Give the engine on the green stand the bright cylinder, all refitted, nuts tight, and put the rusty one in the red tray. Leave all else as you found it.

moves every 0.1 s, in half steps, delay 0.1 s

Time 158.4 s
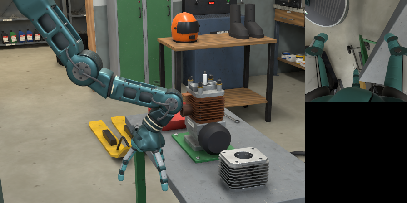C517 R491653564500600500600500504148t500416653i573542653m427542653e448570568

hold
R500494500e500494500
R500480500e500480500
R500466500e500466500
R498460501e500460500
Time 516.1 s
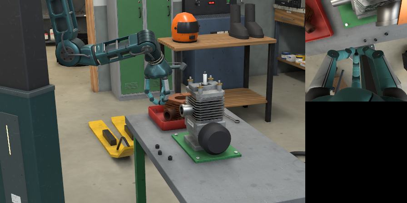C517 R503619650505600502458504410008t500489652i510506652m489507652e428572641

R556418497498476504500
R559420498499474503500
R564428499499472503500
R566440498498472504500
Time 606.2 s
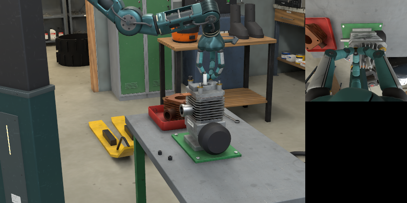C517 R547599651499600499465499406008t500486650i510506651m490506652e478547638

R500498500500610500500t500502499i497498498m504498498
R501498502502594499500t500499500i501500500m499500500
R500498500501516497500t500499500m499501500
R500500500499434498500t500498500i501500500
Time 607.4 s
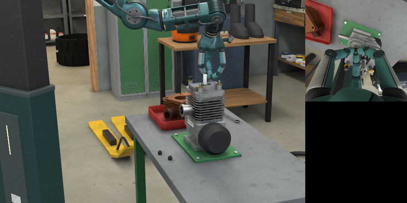C517 R547599651500600500501500400008t500486651i510506651m491505652e482542638

R499498503500606500500
R501498502499610498500t500505498i491495495m510494494
R501498502499608498500t500502499i497498498m504498498
R501498502501594497500t500499500i501500500m499500500
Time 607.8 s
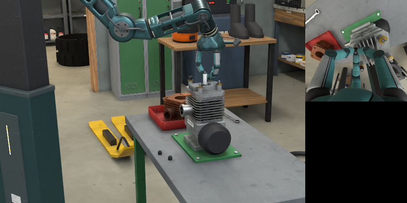C517 R547599651499600500430499428009t500485651i511506651m490506652e472552640

R503498501501518497500t500499500
R500500500500434500500t500498500i501500500m499500500
R501502497498398501500t500499500
R502502499500392500500t500500502i501501501
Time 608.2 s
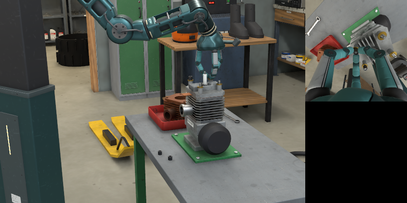C517 R547599651500600500434500425013t500484651i513507652m489507652e470554641

R502500499501392502500t500502502
R500498500501398502500t500503501
R498498501503436501500t500505500
R498500501501484502500t500504497i495497497m505497497
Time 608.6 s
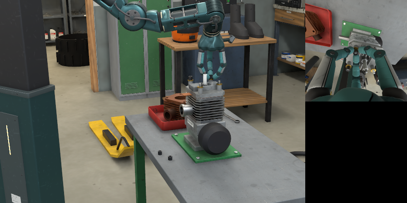C517 R548599651500600500504500400013t500485653i514508653m488507653e481543638

R499502498498542501500t500507496i489494494m511494494
R499500498500588500500t500505497i492495496m509495496
R498498501500606500500t500506497m509495496
R498500501499610498500t500505497i494497497m507496496
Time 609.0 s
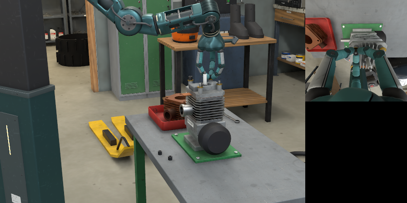C517 R547599651499600500465500406009t500486652i511506651m490506652e478547638

R500500500499610498500t500502499i498499499m502499499
R500498500500592500500t500499500i500500499m499500500
R500498500500516500500t500499500i501501500m499501500
R500500500500436500500t500498500i502501500m499501500
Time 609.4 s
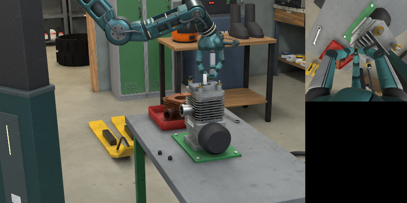C517 R547599651499600500413500450012t500485652i512507651m488507652e468555642

R500500500500398500500t500498500
R500500500502390499500t500499500i500500501m502499500
R500500500503390501500i498499501m504498500
R500500500501400502500t500499500
